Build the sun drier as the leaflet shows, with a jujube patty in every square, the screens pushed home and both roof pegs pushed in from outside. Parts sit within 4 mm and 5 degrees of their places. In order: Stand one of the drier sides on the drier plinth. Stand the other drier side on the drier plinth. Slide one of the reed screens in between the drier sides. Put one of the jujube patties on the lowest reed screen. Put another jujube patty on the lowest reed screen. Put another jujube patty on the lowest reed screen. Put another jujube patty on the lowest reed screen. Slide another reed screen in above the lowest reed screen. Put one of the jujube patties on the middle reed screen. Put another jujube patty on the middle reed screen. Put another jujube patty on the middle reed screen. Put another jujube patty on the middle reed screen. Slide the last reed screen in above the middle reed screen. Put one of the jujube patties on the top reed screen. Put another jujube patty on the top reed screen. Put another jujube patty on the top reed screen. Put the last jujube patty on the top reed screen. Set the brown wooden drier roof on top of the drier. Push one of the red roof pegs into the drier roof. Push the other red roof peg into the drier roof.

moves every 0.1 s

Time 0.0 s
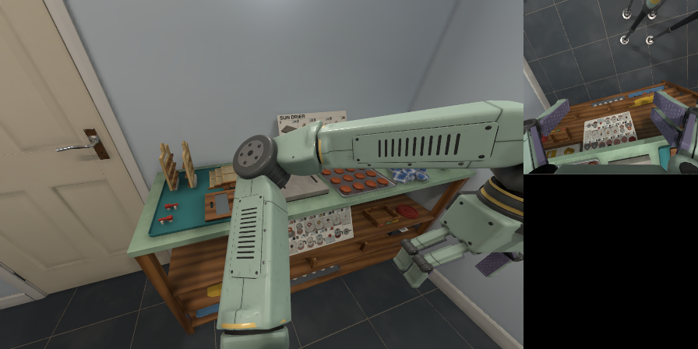C533 R574572290500600500400500498120e499544328

hold
R500497500
R500490500e500491500
R500483500e500483500
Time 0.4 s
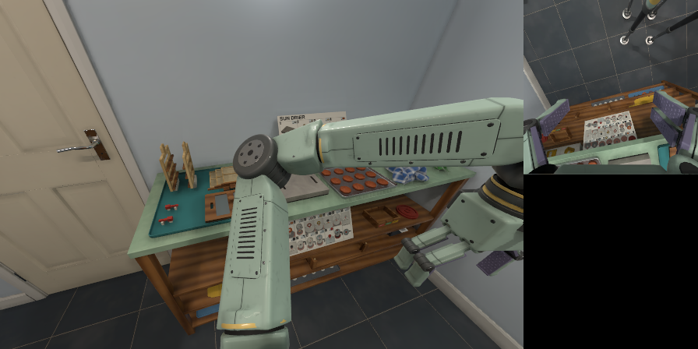C533 R574572290500600500400500498120e499544328

R500481500e500479501
R500486500e500484501
R500492500e500491500
hold
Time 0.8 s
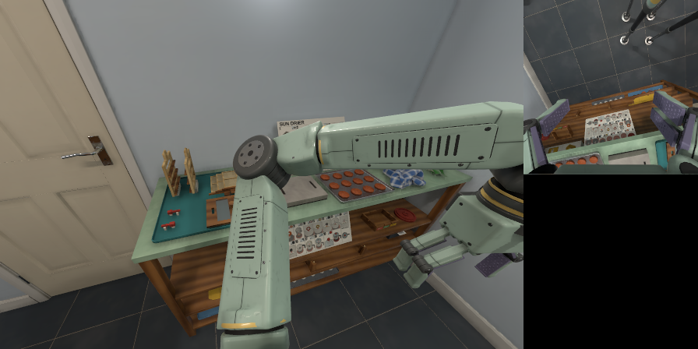C533 R574573290500600500400500498120e499544329

hold
hold
hold
hold
B507501507
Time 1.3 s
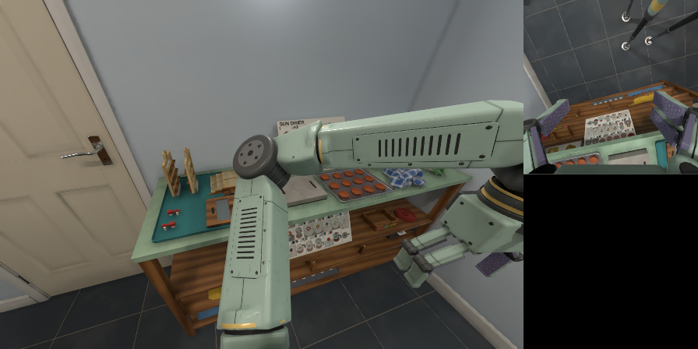C533 R574572290500600500400500498120e499544328

B520503522
B535506539
B547508553
B553510560
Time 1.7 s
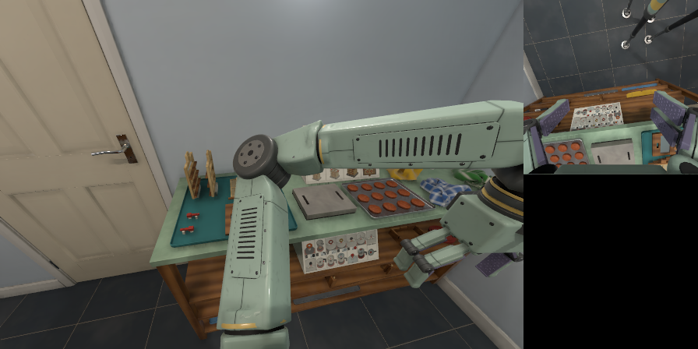C533 R574572290500600500400500497120e503544325

B553510559
B546508552
B534506538
B518503521
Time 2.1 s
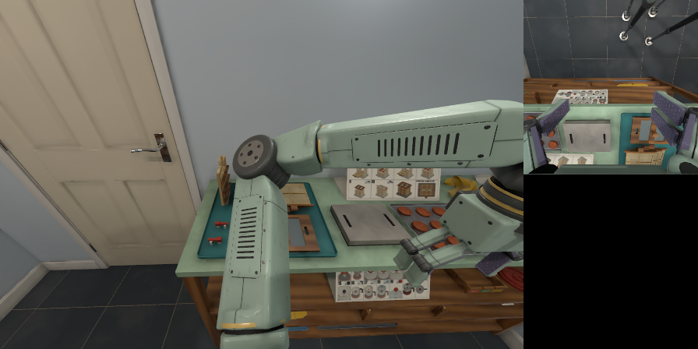C533 R574572290500600500400500497120e501544327

hold
hold
hold
hold
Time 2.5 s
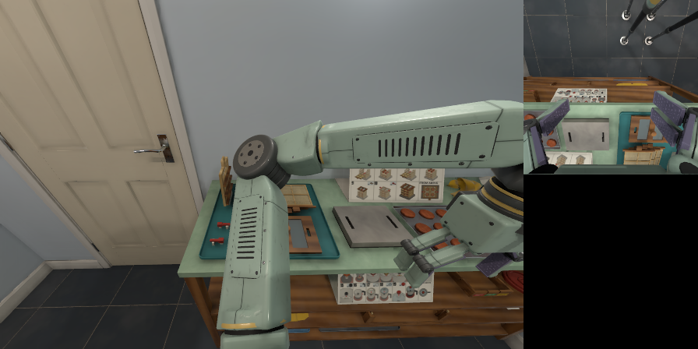C533 R574572290500600500400500498120e499544329

hold
hold
hold
R490500513501500500460
R479500527502500500460
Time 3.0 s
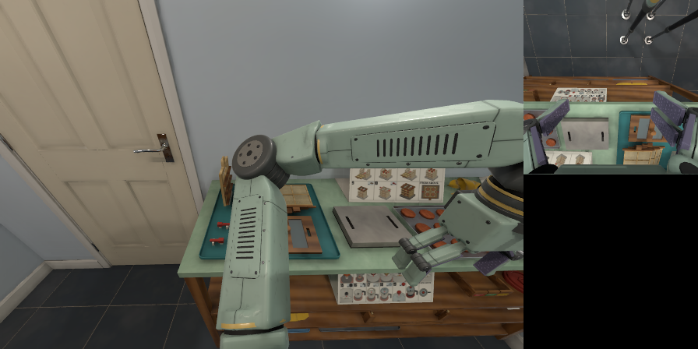C533 R573572292500600501400500497120e497545329

R471500537503500500460e457501497
R466500542504500500460e450497492
R465499543504500500460e449495488
R465500543504501501460e454498487
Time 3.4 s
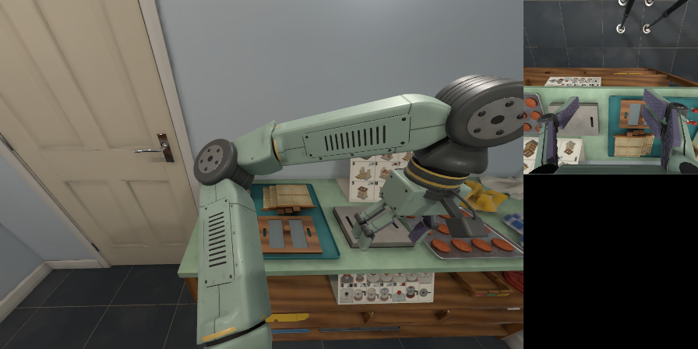C533 R559572309501600505400501498094e478545326

R465500544504500501460e455496483
R465500544504500500460e460502485
R465499544504500500465e464500483
R466500544504500501500e468499482
